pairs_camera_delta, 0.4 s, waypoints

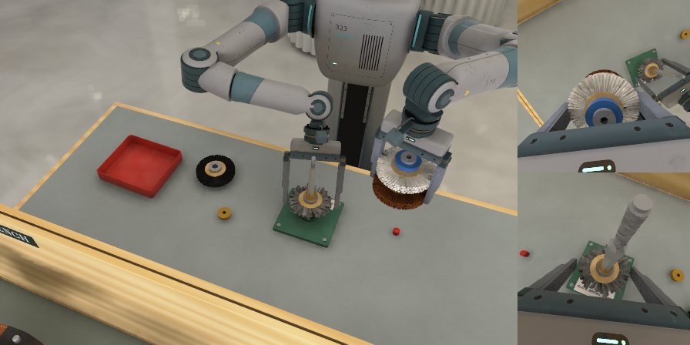R 142 76 1283, -5 96 28, -99 -9 12, 128. L 309 24 1025, 3 67 74, -79 -44 43, 116. Base. Camera 1082, -3 -67 -74

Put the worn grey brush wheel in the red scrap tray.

R: position x=-1 y=+2 z=+2 rotation rx=-0.2 ry=+0.0 rz=+0.0 | L: position x=+0 y=-3 z=-2 rotation rx=-0.1 ry=+0.0 rz=+0.0 grip=-7 | base forward=+0 left=+0 turn_left=+0.0
